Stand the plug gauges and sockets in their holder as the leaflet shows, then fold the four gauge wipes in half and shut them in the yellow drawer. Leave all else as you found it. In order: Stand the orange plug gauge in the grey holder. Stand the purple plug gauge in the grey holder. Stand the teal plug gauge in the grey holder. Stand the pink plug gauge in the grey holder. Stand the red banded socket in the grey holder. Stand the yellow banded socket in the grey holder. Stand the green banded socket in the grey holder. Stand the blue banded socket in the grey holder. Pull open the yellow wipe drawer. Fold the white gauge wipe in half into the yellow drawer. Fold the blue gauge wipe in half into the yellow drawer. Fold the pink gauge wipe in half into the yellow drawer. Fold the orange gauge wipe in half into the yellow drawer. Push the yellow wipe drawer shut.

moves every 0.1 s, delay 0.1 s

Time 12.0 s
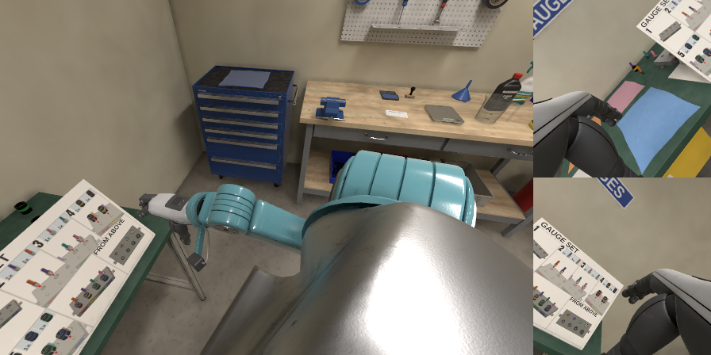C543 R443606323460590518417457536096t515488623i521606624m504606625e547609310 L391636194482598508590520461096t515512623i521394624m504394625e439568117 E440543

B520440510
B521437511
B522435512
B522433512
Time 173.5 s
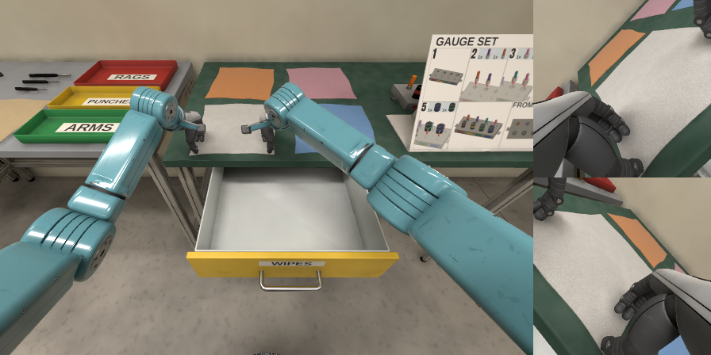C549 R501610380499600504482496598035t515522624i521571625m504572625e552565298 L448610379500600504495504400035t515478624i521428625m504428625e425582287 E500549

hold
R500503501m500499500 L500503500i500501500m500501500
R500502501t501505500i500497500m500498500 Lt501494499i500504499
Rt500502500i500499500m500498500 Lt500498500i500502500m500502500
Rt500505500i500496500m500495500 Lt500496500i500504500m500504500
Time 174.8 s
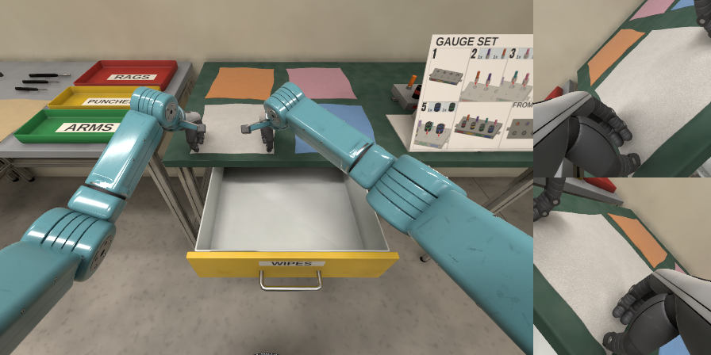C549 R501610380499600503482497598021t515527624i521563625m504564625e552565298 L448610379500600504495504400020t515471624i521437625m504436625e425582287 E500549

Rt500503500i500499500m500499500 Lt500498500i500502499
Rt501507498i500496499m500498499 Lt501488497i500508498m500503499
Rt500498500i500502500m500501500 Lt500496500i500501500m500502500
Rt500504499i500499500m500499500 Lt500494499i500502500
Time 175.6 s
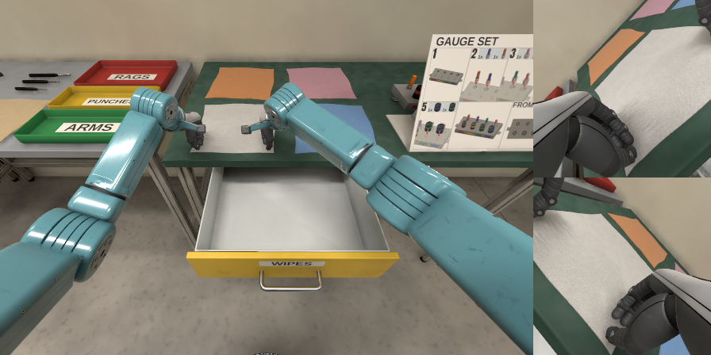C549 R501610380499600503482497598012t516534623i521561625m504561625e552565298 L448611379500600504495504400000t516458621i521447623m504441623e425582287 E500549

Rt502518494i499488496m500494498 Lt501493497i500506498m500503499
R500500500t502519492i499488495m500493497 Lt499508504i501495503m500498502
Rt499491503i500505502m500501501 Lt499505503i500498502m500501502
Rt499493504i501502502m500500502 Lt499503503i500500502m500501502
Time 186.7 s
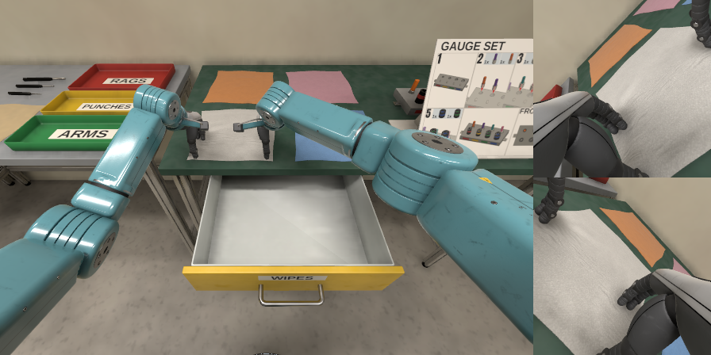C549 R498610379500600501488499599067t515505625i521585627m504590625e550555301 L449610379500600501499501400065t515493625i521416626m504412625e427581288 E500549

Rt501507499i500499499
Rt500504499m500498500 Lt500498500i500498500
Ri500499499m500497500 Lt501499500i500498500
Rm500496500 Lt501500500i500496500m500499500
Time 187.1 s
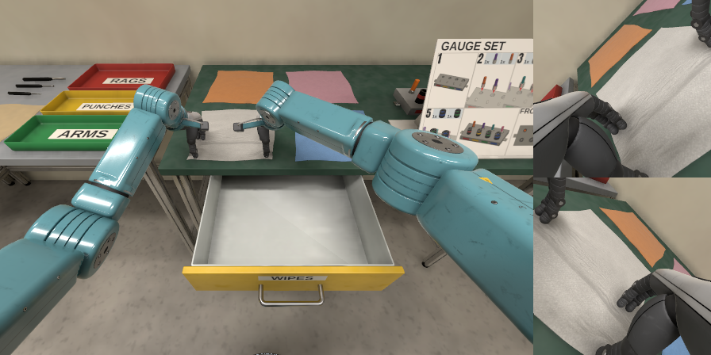C549 R498610379500600501488499599061t515509624i521583626m504587625e550555301 L449610379500600501499501400067t515495625i521415626m504412625e427581288 E500549

Rt500503500i500499500 Lt501501500i500496500m500498500
Lt500499500i500499500m500500501
Rt500502500i500501500m500498500 Lt501499500
Rt500499500i500504500m500501500 Li500499500
Rt500497500i500505500m500502500 Lt501494500i500502500m500502500
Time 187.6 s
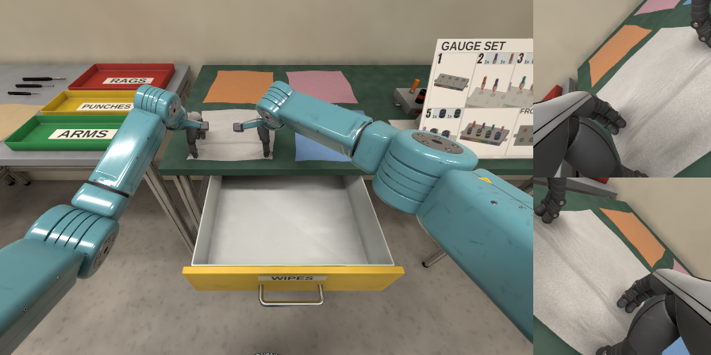C549 R498610379500600501488499599061t515509624i521584625m504586625e551555301 L449610379500600502499502400068t515495624i521412626m504413626e427581288 E500549

Lt501493500
Rt500497500m500503500 Lt501494500
Rt500499500i500499500m500500501 Lt501493500i500503500m500503500
Lt501490500i500505500m500504500
Rt500502500i500498500m500498500 Lt501488500i500506500m500505500
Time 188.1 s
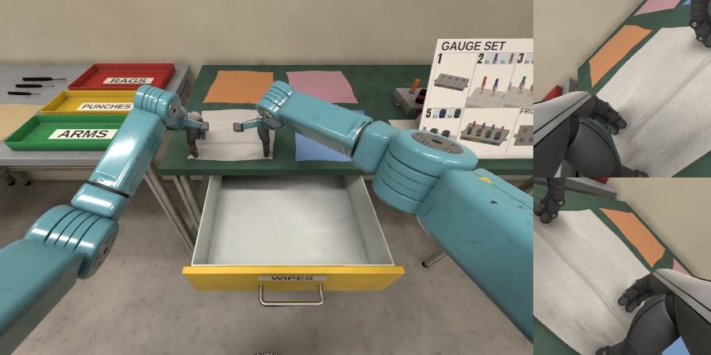C549 R498610379500600501488499599064t515508624i521587626m504587625e550555301 L449610379500600502499502400064t515493624i521415626m504413625e427581288 E500549

Rt500504500 Lt501482499i500509499m500508499
Rt500511500i500494500m500496500 Lt501486499m500508499
Rt501518498i500490499m500494499 Lt500490499i500503499m500507499
Rm500494499 Li500501500m500505500
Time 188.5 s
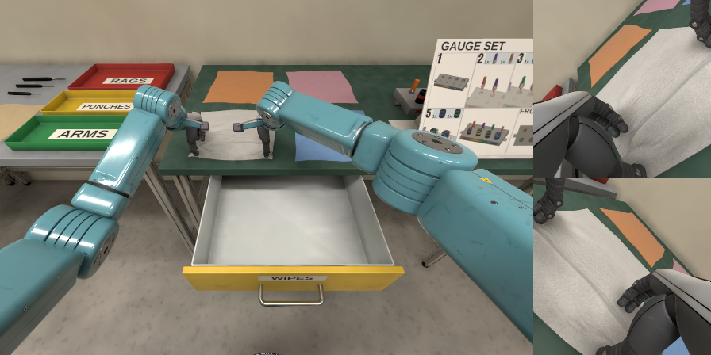C549 R498610379500600501488499599058t515511624i521582626m504585625e550555301 L449610379500600501499501400045t515483624i521424625m504421625e427581288 E500549

Rt501518498i500491499m500492499 Lt500496500
Rt500509499i500495500m500494500 Lt500499500i500498501m500499501
Rt500503500i500498500m500494500 Lt500503500i500495500m500496500
Rm500495500 Lt500504500i500495500m500495500
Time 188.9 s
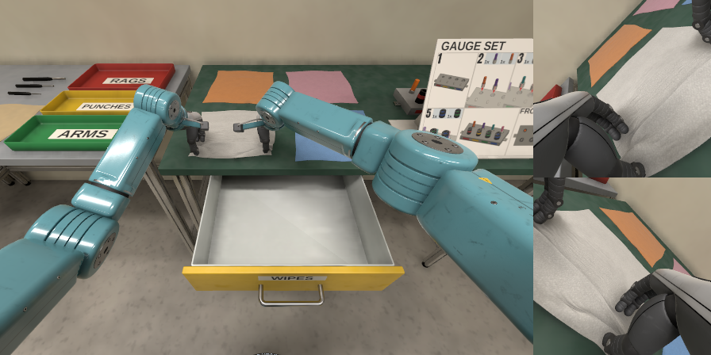C549 R498611379500600501488499599033t516527623i521572625m504578625e551555301 L449610379500600501499501400045t515483624i521424625m504424625e427581288 E500549

Rt500498501 Lt500505500i500496500m500495500
Rt500498501 Lm500496501
Rt499497501 Lt500505501
Ri500500501
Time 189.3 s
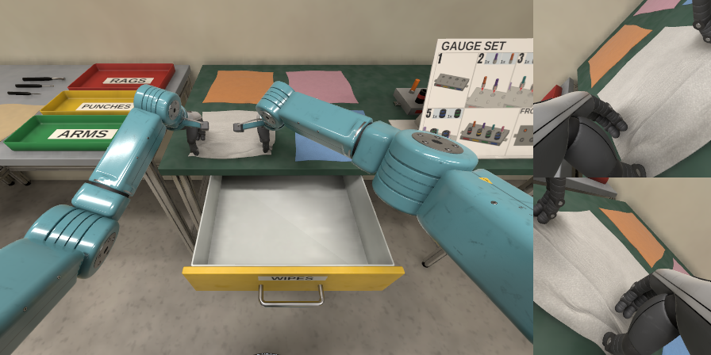C549 R498610379500600501488499599032t516526623i521573625m504574625e551555301 L449610379500600501499501400052t515485625i521419625m504418625e427581288 E500549

Rt499496501i500501501 Lt500501500i500502500m500501500
Rt499493501i500503501m500502501 Lt500497500
Rt499490501i500505500m500504501 Lt501493499i500504500m500502500
Rt499489501i500506500m500505501 Lt501492499i500504500m500503500
Rt500489501m500505500
Rt500489501m500504500 Lt500496500
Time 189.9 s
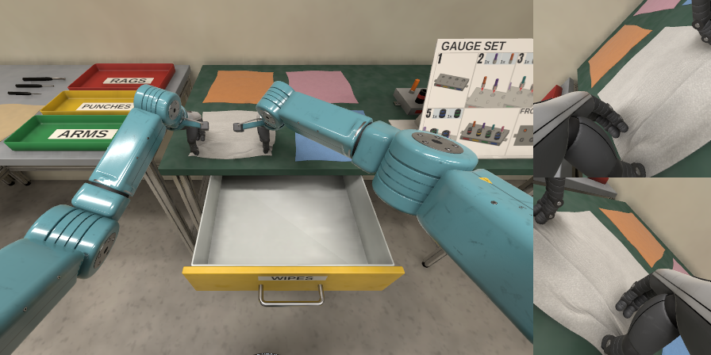C549 R498610380500600501489499599041t515521624i521578625m504577625e551555301 L449610379500600501499501400045t515481624i521423625m504419625e427581288 E500549

Rt500489500m500503500 Lm500503500
Rt500489500 Lt500499500
Rt500490500m500499500
Rt500492500 Lt500501500
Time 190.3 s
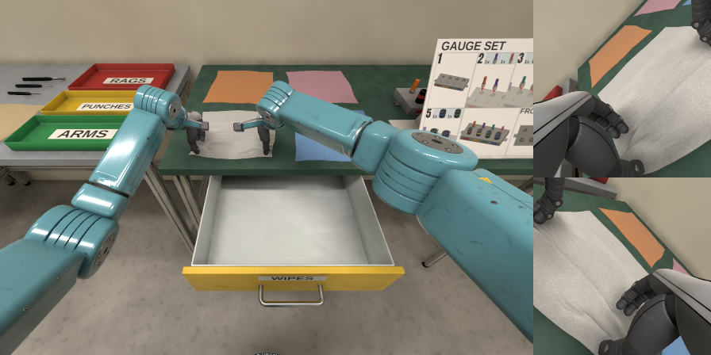C549 R499610380500600501489499599050t515515624i521579625m504580625e550555301 L449610379500600502499502400043t515480624i521424625m504420625e427581288 E500549

Rt500500501i500499500 Lm500503500
Rt500508500i500496500m500498500 Lt500501500i500499500
Rt501515498i500492499m500496499 Lt500502500
Rt501520497i500489498m500495499 Lt500503501
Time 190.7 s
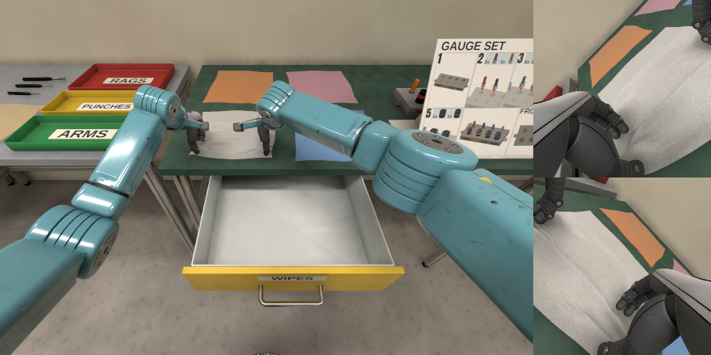C549 R498610379500600501488499599045t515516624i521575625m504578625e550555301 L449610379500600502499502400043t515480624i521423625m504421625e427581288 E500549

Rt501516497m500495499
Rt500508499i500497500m500496500 Lt500504501m500503500
Rt500500501m500496500
Rt500496502i500501501 Lt499505500
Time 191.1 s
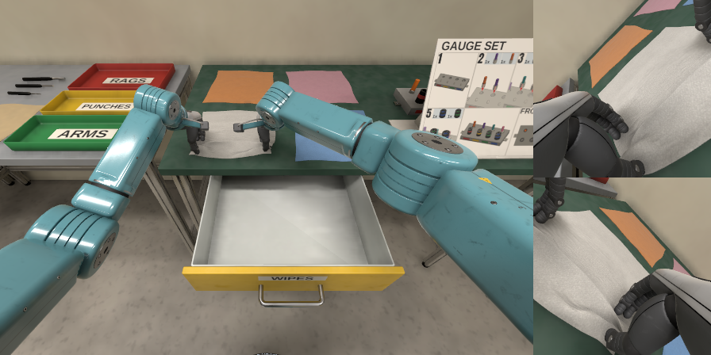C549 R498611379500600501488499599026t516530623i521568624m504574625e550555301 L449610379500600502499502400043t515481624i521423625m504423625e427581288 E500549

hold
Rm500497500 Lt499506500
Rt499496501
Rt499495501 Lm501502499
hold
Lt500505501m501501500
Ri500501500 Lt500497500i500505500m500504500
Rt499494501m500499500 Lt500496500
Ri500502500 Lt500496500m499504500
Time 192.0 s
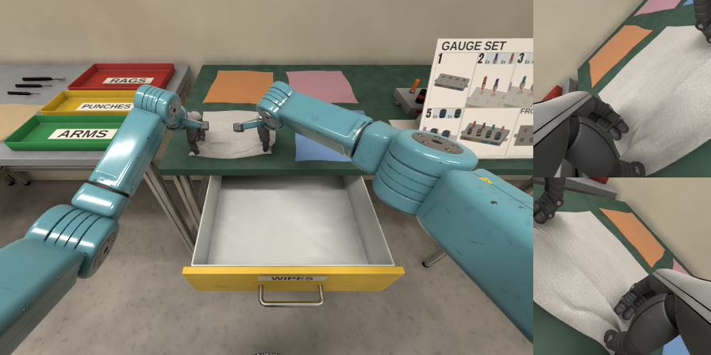C549 R498611380500600501488499599026t516529623i521569625m504572625e551555301 L449610379500600501499501400041t515482624i521426625m505426625e427581288 E500549

R500502500t499494501 Lt500499500i501500500m499499500
Rt499493502i500501501m500499501 L499503500t501489499i500506499m500502500
Rt499493502 Lt502479495i500513497m500506498
Rt499492501 Lt502476494i499514497m500508498
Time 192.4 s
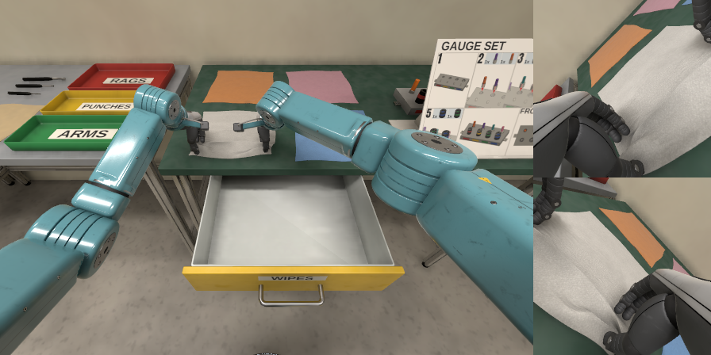C549 R498610380500600501488499599030t515526624i521571626m504571626e550555301 L449610379500600501499501400027t516474624i521433624m504430624e427581288 E500549

Rt500497501i500498500m500497500 Lt501481495i500511498m500507499
Rt500502499i500497499m500498499 Lt500493499m500506500
Rt500507499i500495499m500497499 Lt499502502i500501501
Rt500507499 Lt499505502i500499501
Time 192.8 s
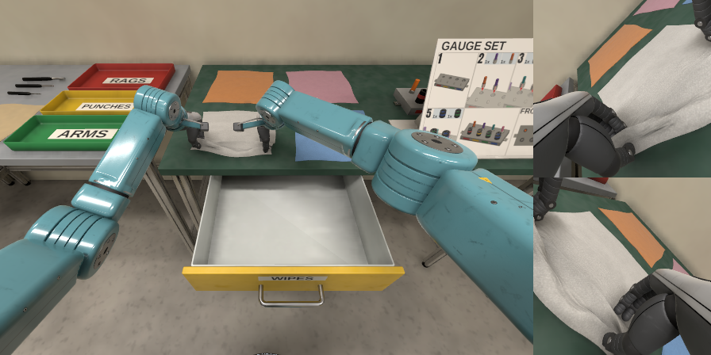C549 R498610379500600501488499599026t515527624i521568625m504569625e550555301 L449611379500600501499501400005t517459620i521442623m504437624e427581287 E500549

Lt499505502m500501501
Rt501504499 Lt499505502i500498501
Rt501508498i500496499m500497499 Lt500504502
Rt501510498i500495499 Lt500505501i500496501m500499501
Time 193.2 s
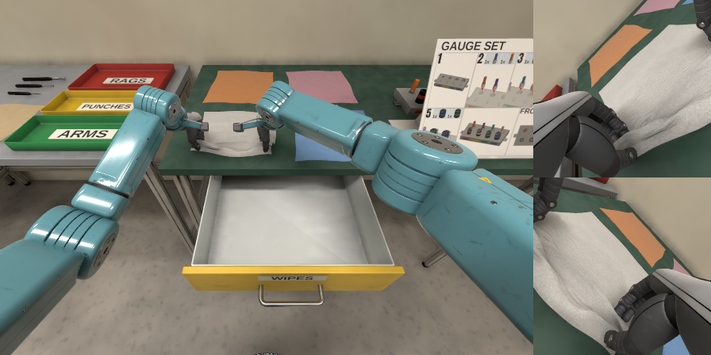C549 R498611379500600501488499599021t515531623i521564624m504568625e550555301 L449611379500600501499501400010t515465623i521441624m504438624e427581287 E500549

Lt500507501i500494501m500497501
Rm500498500 Lt500507501i500494501m500496501
Rt500501500m500498500 Lt500507501i500494501m500495501
Rt500498501i500501501 Lt500506501
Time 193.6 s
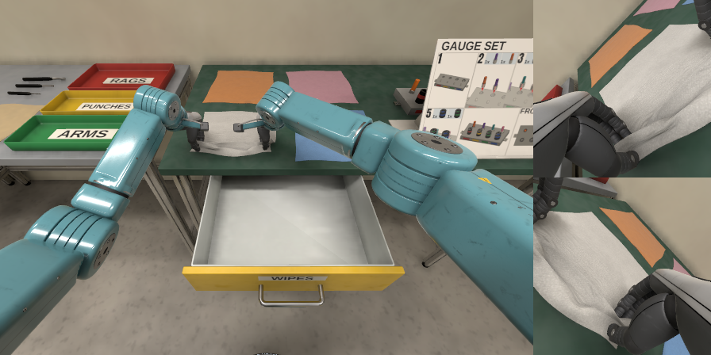C549 R498611379500600501488499599010t516538622i521561624m504566624e550555301 L449610379500600501499501400018t515469623i521437625m504436625e427581287 E500549

Rt500501500i500498500m500497500 Lt500501501i500498501m500499501
Rt500503499m500496500 Lt500495500i500502500m500502500
Lt501488497i500506498m500504499
Rt500501500 Lt501484495i500509497m500505498
Rt500505499i500496499m500496499 Lt502481493i500511496m500506498
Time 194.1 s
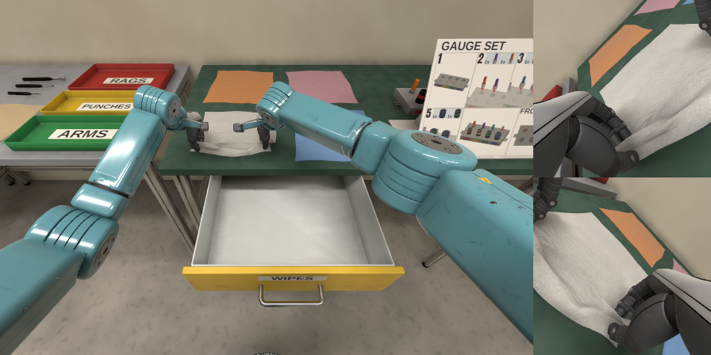C549 R498611380500600501488499599008t516539622i521560624m504564625e550555301 L449611379500600501499501400006t516461622i521441623m504438624e427581287 E500549

Rt501508497i500494498m500495499 Lt501487495m500506498
Rt501512495i500492497m500494498 Lt501488495i499509497m500505499
Rt502518492i499488495m500493497 Lt501486494i499511496m500505498
Rt502518492i499487495m500494498 Lt501485494i499512496
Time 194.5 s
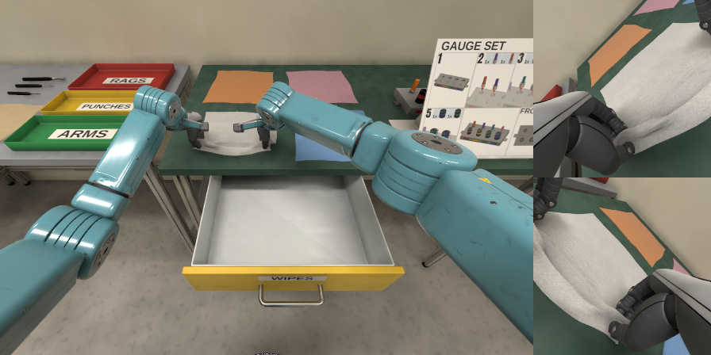C549 R498611379500600501488499599002t516542621i520558623m504560623e550555301 L449611379500600501499501400000t517456620i521442623m504443623e427581287 E500549

Rm500494498 Lt501484493i500513495m501505498
Rt502518492
Rt502519492i500486495m500494498 Lt501484493i499514495m500506499
hold
Rm500493497 Lt501483492i499515495m500506498
Rt502520491i500485494 Lt502482492
Rm501492497 Li500515494m501506498
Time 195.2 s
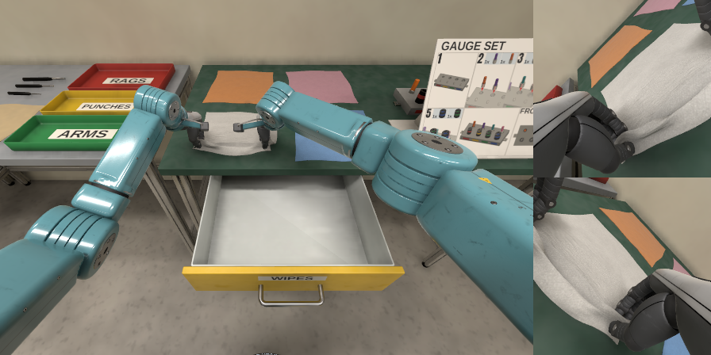C549 R498611379500600501488499599002t516542622i521557624m504559624e550555301 L449610379500600502499502400000t517456621i521443624m504445623e427581288 E500549

Ri499485494 Li499516494
Lt501481491m500506498
R500500500t502521491 L500500500m500506497
R500496500500501500500 L500497499500501500500t501480490i497516493m500506497
R500492500500502500500 L500493499500502500500
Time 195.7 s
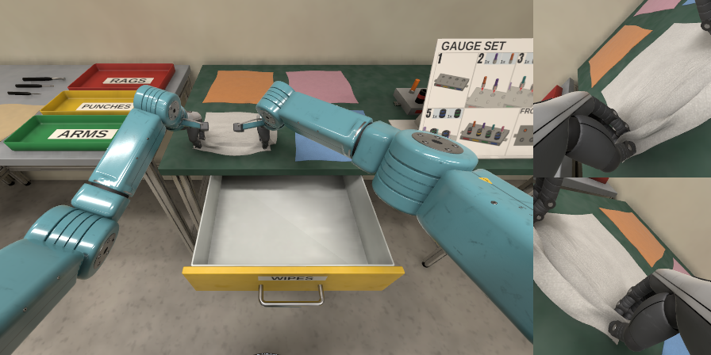C549 R499610379500600501489499599001t516542622i521558624m505559624e551555301 L449610379500600501499501400000t518456622i523443625m504447623e427581287 E500549

R500490500t502521490i499484493 L500491499500503500500i498517493
R500489500500502500500i499483493m500492497 L500489500500503500500t502480491
R501490500 L500490500500502500500
R501488498501501500500 L501487499500502500500m501505498
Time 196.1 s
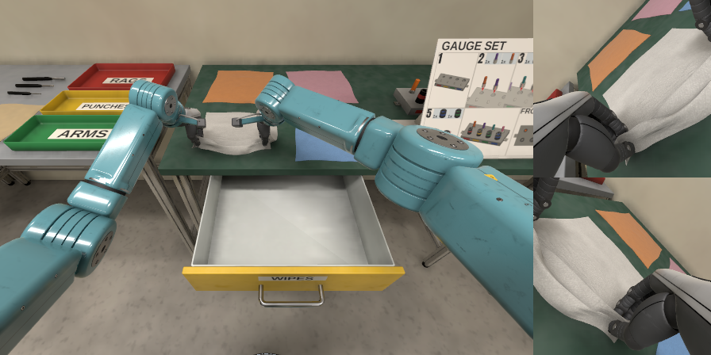C549 R499606379500600501492499600001t517542622i522558625m505559625e551553301 L449606379500600502495502400000t517456622i521443625m504448623e426580288 E500549

R502483496t502522490 L502482497t502479490
R503479495 L503478496
R503477495501500500500 L503478495501500500500i499518493
R503478495 L503478495
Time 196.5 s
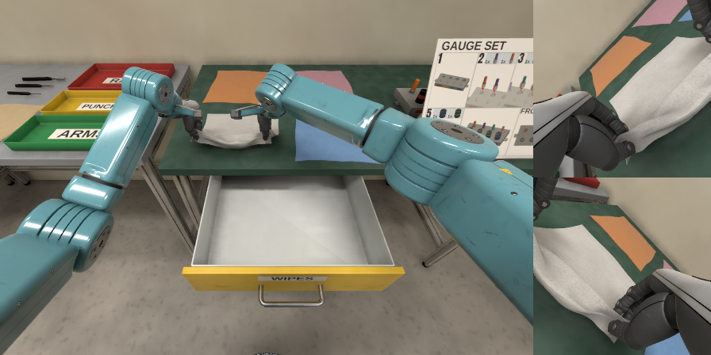C549 R499599378500600502492498600001t517542623i522558625m505559625e556550302 L450599377500600502494502400000t517456622i521443625m505448623e425578289 E500549

R503478495m500491496 L503478495501500500500i498518492
R503478495500500500500e509487502 L503478495m500506497
R503478495501500500500 L503478495i499518492
R503482496 L502482496t503478490
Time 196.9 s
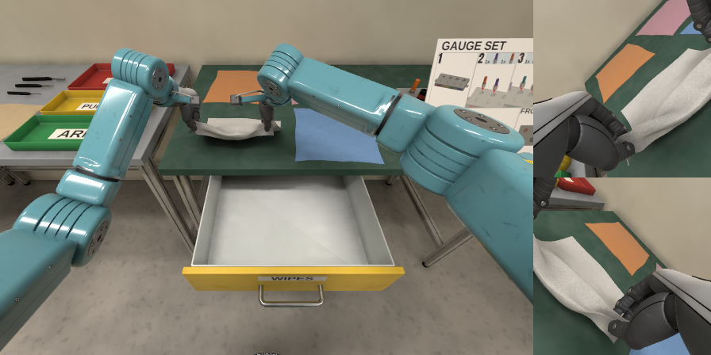C549 R501589375500600503492497600001t517542623i522558625m505558625e560545303 L451589375500600503494503400000t515456622i518443625m505449623e425576291 E500549

R501491498 L501491498500500500500
hold
Lt501478489i498519492
hold
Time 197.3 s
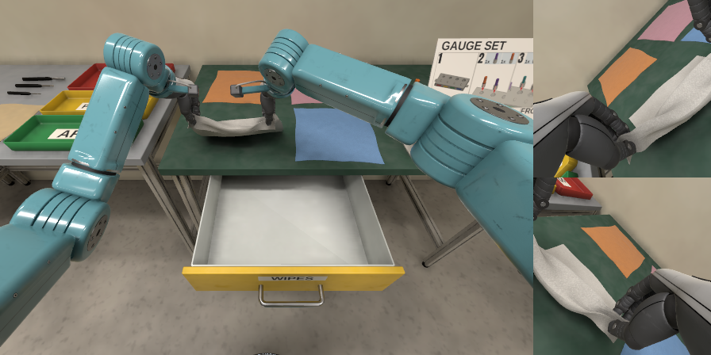C549 R501586375500600504492496600001t517542623i522558625m505558625e561544303 L451586374500600504494504400000t518456623i522443625m504449623e425575291 E500549

hold
Lt500477489m500506498
Lt500477489i492516493
hold
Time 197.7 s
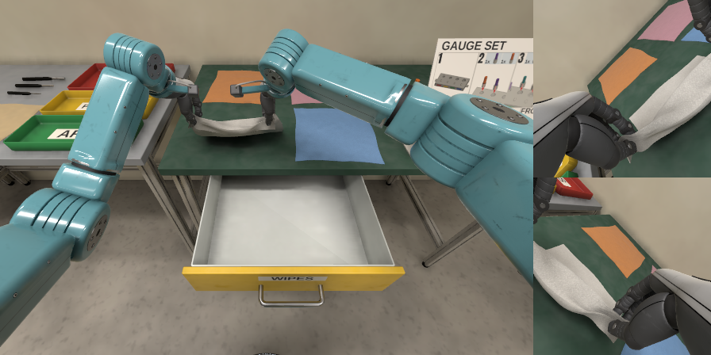C549 R501586375500600504492496600001t517542623i522558625m505558625e561544303 L451586374500600503494503400000t519456623i527445625m504450623e425575291 E500549

R503496496 L503496496501500500500i494518492
R509488489502500500500 L508488489502500500500i499520491
R515480484503500500500 L513480484503500500500
R516477482503500500500 L515477482503500500500
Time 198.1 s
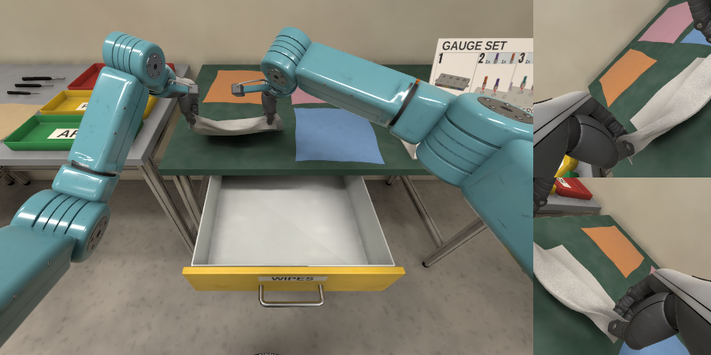C549 R504583372500600506492494600001t517542623i522558625m505558625e568543303 L454583372500600506494506400000t515456623i517443626m504451623e425576290 E500549

R516477482502500500500 L515478482502500500500
R516478482502500500500 L514479482502500499500
R516478482502500500500 L514478482502500499500
R516478482502500500500 L514477481502500500500e498492504
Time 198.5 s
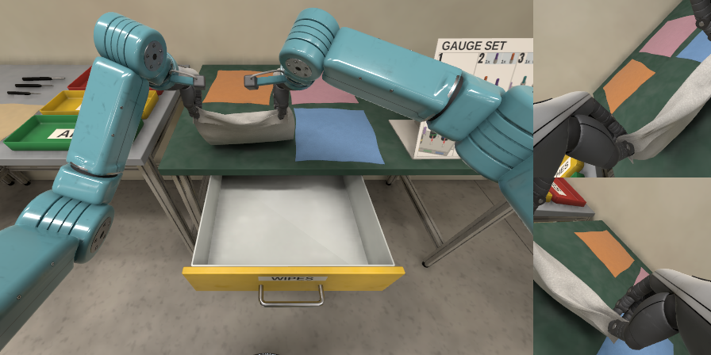C549 R510573365499600510492490599001t517542623i522558625m505558625e578541301 L460573364501600510494510401000t515456623i517443626m504451623e427576291 E500549

R516482481502500500500 L515482481502500500500e494491504
R517492479e523495493 L516492479e498498500
R518500477e524498491 L518500477
R518503476499500500500 L518503476e502504498
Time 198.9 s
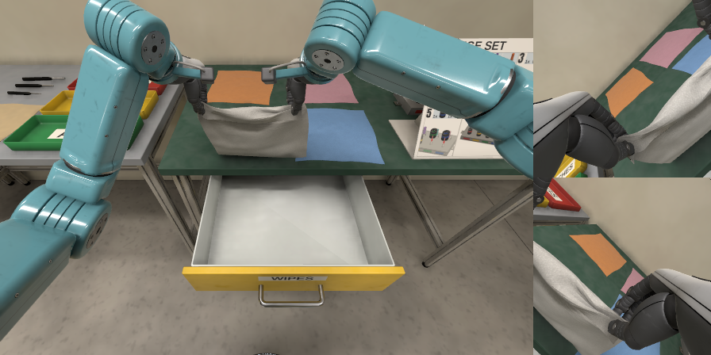C549 R517568356499599513492487599001t517542623i522558625m505558625e588539298 L466568356501599512494512401000t515456623i517443626m504451623e427575291 E500549

R518504476 L518504476e498501499
R518504477 L517503477e501502500
R518503477 L518502477e504501500
R518503476 L518503476e502499501
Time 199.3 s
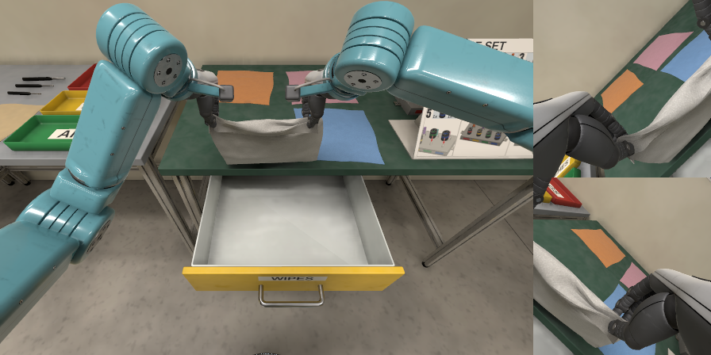C549 R525569346499599512492488599001t517542623i522558625m505558625e597540294 L474569346501599512494512401000t515456623i517443626m504451623e427576291 E500549

R517505477499500500500 L517505477e501499501
R514511479498500500500 L514511479498500500500e500501500
R512515481497500500500 L513515481497500500500e497500499
R512516481497500499500 L512516482497500500500e494497500
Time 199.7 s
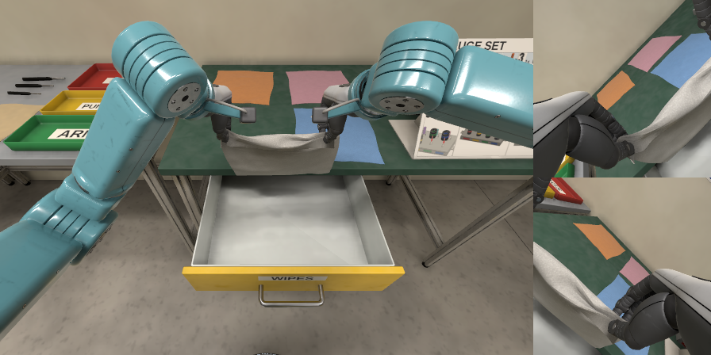C549 R531572337499599511492489599001t517542623i522558625m505558625e605542289 L481572336501599511494511401000t515456623i517443626m504451623e426575291 E500549

R512516481497500499500 L512516481497500500500e493496501
R512516481497500500500 L512517481497500500500e495497501
R512517481497500500500 L512516482497500500500e497497501
R512517481497500500500 L512516481e498497501
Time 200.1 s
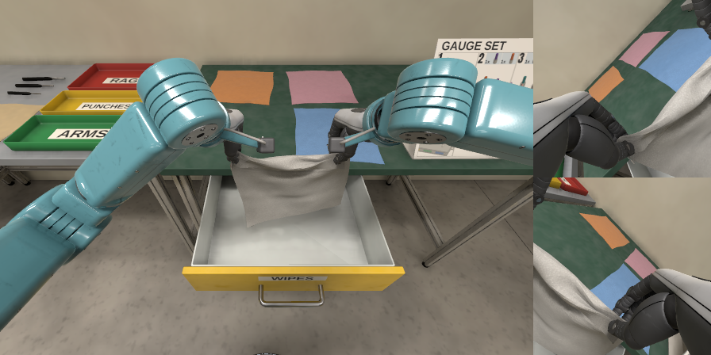C549 R537579329499600507492493599001t517542623i522558625m505558625e611545284 L486579328501600507494507400000t515456623i517443626m504451623e424574291 E500549

R509516483 L510515482498500500500e497496501
R505514486498500499500 L505515486497500500500e495496501
R502514488498500499500 L501513489e492495501
R500514489497500500500 L500513490498500500500e491494501
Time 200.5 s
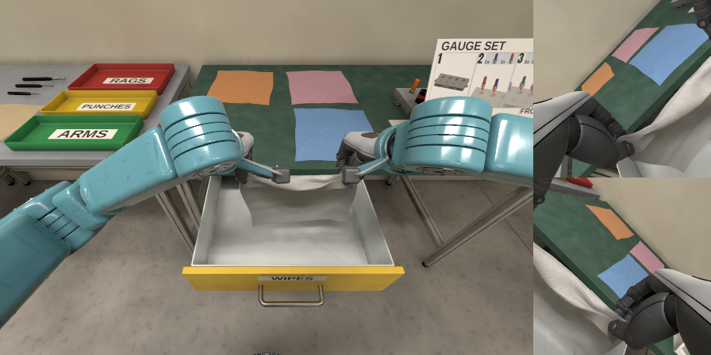C549 R540586322500600504492496600001t517542623i522558625m505558625e614548280 L489586322500600504494504400000t515456623i517443626m504451623e422572292 E500549

R500513490 L500513489498500500500e491493500
R500513490498500500500 L500513489498500500500e491493500
R500513489 L500513489498500500500e492493501
R500514489498500499500 L500514490498500500500e493493502
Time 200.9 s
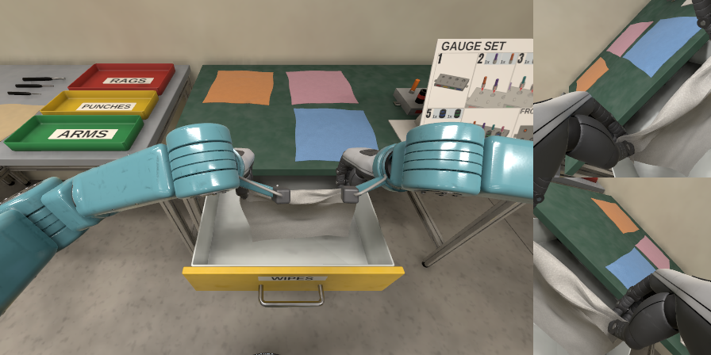C549 R540591318500600501492499600001t517542623i522558625m505558625e615550279 L489591317500600502494502400000t515456623i517443626m504451623e419570292 E500549

R500511491 L500511492e495494501
R500505495499500500500 L500505495499500500500
R500501499
hold
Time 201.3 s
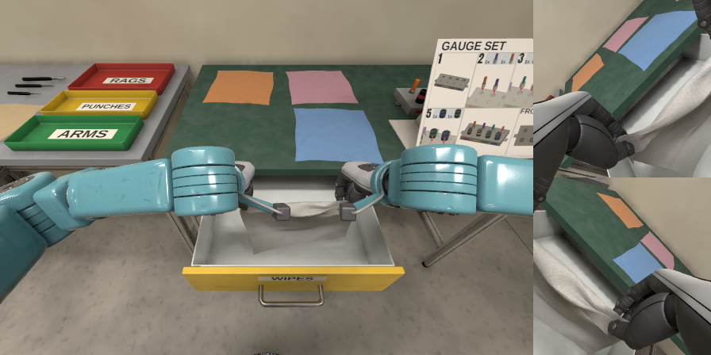C549 R540595315500600500492500600001t517542623i522558625m505558625e615552279 L489595314500600500494500400000t515456623i517443626m504451623e417568292 E500549

hold
hold
hold
hold
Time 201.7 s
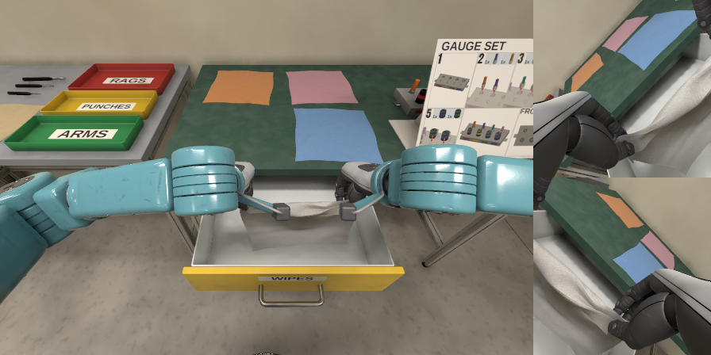C549 R540595315500600500492500600001t517542623i522558625m505558625e615552279 L489595314500600500494500400000t515456623i517443626m504451623e417568292 E500549

hold
hold
hold
hold
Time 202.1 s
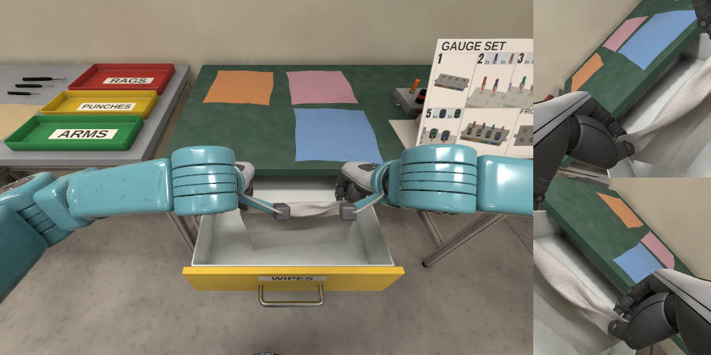C549 R540595315500600500492500600001t517542623i522558625m505558625e615552279 L489595314500600500494500400000t515456623i517443626m504451623e417568292 E500549

hold
hold
hold
hold
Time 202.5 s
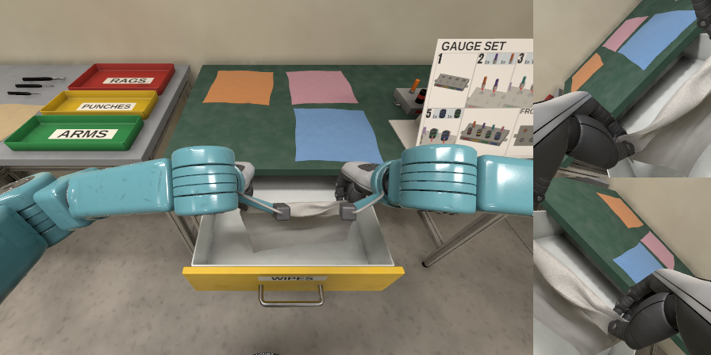C549 R540595315500600500492500600001t517542623i522558625m505558625e615552279 L489595314500600500494500400000t515456623i517443626m504451623e417568292 E500549

hold
hold
hold
hold
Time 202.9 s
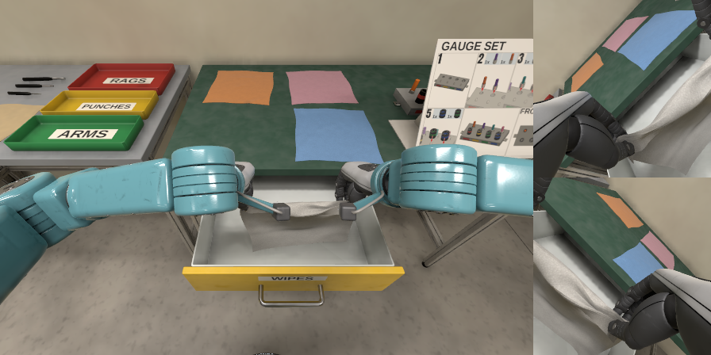C549 R540595315500600500492500600001t517542623i522558625m505558625e615552279 L489595314500600500494500400000t515456623i517443626m504451623e417568292 E500549

hold
R500507499 L500501500
R500513499500501500500 L500503500e498495502
R500516498
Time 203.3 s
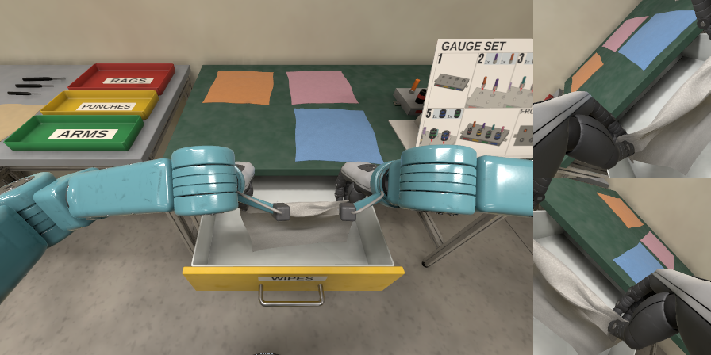C549 R540597314500600500492500600001t517542623i522558625m505558625e615553278 L489595314500600500494500400000t515456623i517443626m504451623e417568292 E500549

R500516498 L499502501500499500500
R500516498500501500500 L500503500
R500516499 L500504501500499500500
R500514502501500500500 L500506503501499500500
